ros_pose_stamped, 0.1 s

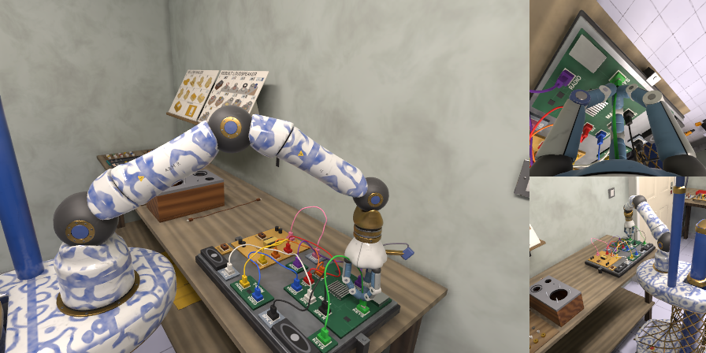R 562 -317 97, 1 -7 -100, -97 -23 1, 1, tips 0 -11 147, 6 3 145, -7 4 146. Base. Camera 17 -637 588, 57 75 -33, 80 -60 2
pose: {position: {x: 0.5620, y: -0.3174, z: 0.0966}, orientation: {x: 0.784, y: -0.619, z: 0.025, w: 0.025}}
gripper: {position: 0.0006}
thumb: {thumb_x: 0.0000, thumb_y: -0.0107, thumb_z: 0.1474}
index: {index_x: 0.0055, index_y: 0.0035, index_z: 0.1448}
middle: {middle_x: -0.0066, middle_y: 0.0037, middle_z: 0.1458}
base: {forward: 0.0000, left: 0.0000, turn_left: 0.000}

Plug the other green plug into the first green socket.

pose: {position: {x: 0.5618, y: -0.3230, z: 0.0943}, orientation: {x: 0.779, y: -0.626, z: -0.019, w: -0.028}}
gripper: {position: 0.0000}
thumb: {thumb_x: 0.0000, thumb_y: -0.0084, thumb_z: 0.1465}
index: {index_x: -0.0014, index_y: 0.0000, index_z: 0.1405}
middle: {middle_x: -0.0058, middle_y: 0.0026, middle_z: 0.1453}
